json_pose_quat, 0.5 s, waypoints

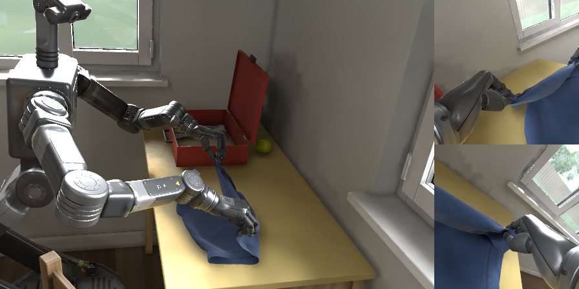R 560 -381 82, 33 -5 -94, 93 -12 34, 0, tips 22 63 116, 20 86 129, 4 43 124, -13 69 122, -27 71 110. L 554 -76 147, 27 -43 -86, -91 18 -38, 0, tips 15 -44 124, 24 -48 125, 5 -49 127, -13 -47 122, -28 -49 109. Base. Camera 225 -1331 818, 22 88 -43, 97 -21 8
{"right": {"position": [0.560, -0.381, 0.082], "rotation": [0.130, 0.739, 0.651, 0.111], "gripper": 0.000, "thumb": [0.022, 0.063, 0.116], "index": [0.020, 0.086, 0.129], "middle": [0.004, 0.043, 0.124], "ring": [-0.013, 0.069, 0.122], "little": [-0.027, 0.071, 0.110]}, "left": {"position": [0.554, -0.076, 0.147], "rotation": [0.023, 0.582, -0.769, 0.264], "gripper": 0.000, "thumb": [0.015, -0.044, 0.124], "index": [0.024, -0.048, 0.125], "middle": [0.005, -0.049, 0.127], "ring": [-0.013, -0.047, 0.122], "little": [-0.028, -0.049, 0.109]}, "base": [0.000, 0.000, 0.000]}

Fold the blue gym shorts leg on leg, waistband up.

{"right": {"position": [0.545, -0.381, 0.069], "rotation": [0.155, 0.730, 0.651, 0.140], "thumb": [0.018, 0.065, 0.115], "index": [0.021, 0.088, 0.128], "middle": [0.005, 0.039, 0.121]}, "left": {"position": [0.510, -0.077, 0.121], "rotation": [0.021, 0.583, -0.768, 0.264], "thumb": [0.018, -0.068, 0.113], "index": [0.019, -0.033, 0.118], "middle": [0.005, -0.040, 0.122], "ring": [-0.013, -0.048, 0.122]}, "base": [0.000, 0.000, -0.001]}
